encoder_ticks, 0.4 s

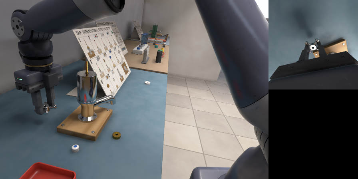R joints 27 51 61 0 69 -2, 563 -254 921, -1 0 -100, -42 -91 0, 30. Torso joints 488. Camera 353 172 1194, -10 -90 -42, -99 6 11
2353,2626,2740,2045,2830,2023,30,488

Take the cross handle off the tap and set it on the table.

2353,2675,2760,2046,2762,2057,1,488
